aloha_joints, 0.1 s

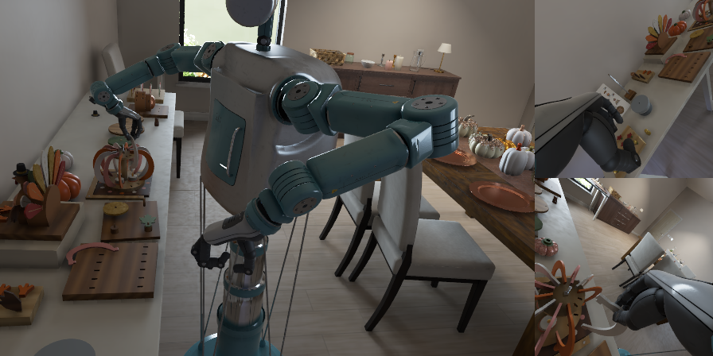R joints 37 80 -62 80 77 -102 167, 226 -605 262, -4 0 -100, -97 -23 4, 0, tips 15 38 124, 24 53 125, 6 54 125. L joints 52 109 -68 116 120 -41 -42, 318 453 411, 0 0 -100, -82 57 0, 20, tips 17 -22 106, 17 -71 108, 6 -44 74. Torso joints 515. Base. Camera 601 1005 907, -49 -76 -43, -86 49 11
[0.913, 1.911, -1.180, 2.018, 2.094, -0.710, -0.726, 0.21, 0.017, -0.022, 0.106, 0.017, -0.071, 0.108, 0.006, -0.044, 0.074, 0.650, 1.392, -1.086, 1.393, 1.347, -1.773, 2.910, 0.00, 0.015, 0.038, 0.124, 0.024, 0.053, 0.125, 0.006, 0.054, 0.125, 0.515, 0.000, 0.000, 0.000]

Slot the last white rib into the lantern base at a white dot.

[0.912, 1.910, -1.178, 2.017, 2.093, -0.712, -0.725, 0.21, 0.017, -0.022, 0.106, 0.017, -0.071, 0.108, 0.006, -0.043, 0.074, 0.611, 1.287, -1.106, 1.180, 1.309, -1.680, 2.849, 0.00, 0.016, 0.048, 0.121, 0.022, 0.047, 0.123, 0.006, 0.050, 0.123, 0.515, 0.000, 0.000, 0.000]
